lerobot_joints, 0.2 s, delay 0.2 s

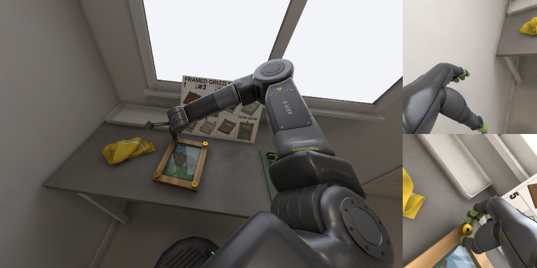R joints 112 43 -127 107 -127 62 -81, 540 -236 50, 0 0 -100, 94 -34 0, 26, tips 15 26 125, 23 68 125, 6 67 126, -10 40 66, -22 40 59. L joints 59 119 -19 124 114 -75 21, 298 407 349, 0 0 -100, -100 0 0, 96, tips 15 12 123, 21 -106 124, 4 -106 125, -13 -107 122, -28 -104 102. Torso joints 230. Base. Head -36 41. Camera 109 -50 540, 55 -45 -71, -59 -81 6
{"right_j1.pos": 112.3, "right_j2.pos": 42.8, "right_j3.pos": -127.3, "right_j4.pos": 107.1, "right_j5.pos": -127.2, "right_j6.pos": 61.7, "right_j7.pos": -80.6, "right_grip.pos": 27, "right_thumb_x.pos": 14.9, "right_thumb_y.pos": 26.4, "right_thumb_z.pos": 124.7, "right_index_x.pos": 23.4, "right_index_y.pos": 67.8, "right_index_z.pos": 125.4, "right_middle_x.pos": 6.5, "right_middle_y.pos": 66.9, "right_middle_z.pos": 125.6, "right_ring_x.pos": -10.0, "right_ring_y.pos": 40.2, "right_ring_z.pos": 65.8, "right_little_x.pos": -21.8, "right_little_y.pos": 39.6, "right_little_z.pos": 59.3, "left_j1.pos": 59.1, "left_j2.pos": 119.3, "left_j3.pos": -18.9, "left_j4.pos": 123.7, "left_j5.pos": 113.7, "left_j6.pos": -74.6, "left_j7.pos": 21.5, "left_grip.pos": 100, "left_thumb_x.pos": 15.0, "left_thumb_y.pos": 12.0, "left_thumb_z.pos": 123.1, "left_index_x.pos": 21.1, "left_index_y.pos": -105.6, "left_index_z.pos": 124.2, "left_middle_x.pos": 4.0, "left_middle_y.pos": -106.2, "left_middle_z.pos": 125.3, "left_ring_x.pos": -12.6, "left_ring_y.pos": -106.9, "left_ring_z.pos": 121.5, "left_little_x.pos": -28.2, "left_little_y.pos": -104.4, "left_little_z.pos": 102.2, "t1.pos": 229.9, "forward.pos": 0.0, "left.pos": 0.0, "turn_left.pos": 0.0, "pan.pos": -36.1, "tilt.pos": 40.5}

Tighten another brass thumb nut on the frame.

{"right_j1.pos": 112.2, "right_j2.pos": 43.1, "right_j3.pos": -127.2, "right_j4.pos": 107.1, "right_j5.pos": -127.5, "right_j6.pos": 61.2, "right_j7.pos": -80.7, "right_grip.pos": 18, "right_thumb_x.pos": 14.8, "right_thumb_y.pos": 28.3, "right_thumb_z.pos": 123.7, "right_index_x.pos": 23.4, "right_index_y.pos": 59.4, "right_index_z.pos": 125.4, "right_middle_x.pos": 6.5, "right_middle_y.pos": 62.9, "right_middle_z.pos": 124.8, "right_ring_x.pos": -10.0, "right_ring_y.pos": 40.1, "right_ring_z.pos": 65.8, "right_little_x.pos": -21.6, "right_little_y.pos": 39.6, "right_little_z.pos": 59.3, "left_j1.pos": 59.1, "left_j2.pos": 119.3, "left_j3.pos": -18.9, "left_j4.pos": 123.8, "left_j5.pos": 113.7, "left_j6.pos": -74.6, "left_j7.pos": 21.5, "left_grip.pos": 100, "left_thumb_x.pos": 15.0, "left_thumb_y.pos": 12.0, "left_thumb_z.pos": 123.1, "left_index_x.pos": 21.1, "left_index_y.pos": -105.6, "left_index_z.pos": 124.2, "left_middle_x.pos": 4.0, "left_middle_y.pos": -106.2, "left_middle_z.pos": 125.3, "left_ring_x.pos": -12.6, "left_ring_y.pos": -106.9, "left_ring_z.pos": 121.5, "left_little_x.pos": -28.2, "left_little_y.pos": -104.4, "left_little_z.pos": 102.2, "t1.pos": 229.9, "forward.pos": 0.0, "left.pos": 0.0, "turn_left.pos": 0.0, "pan.pos": -36.1, "tilt.pos": 40.5}
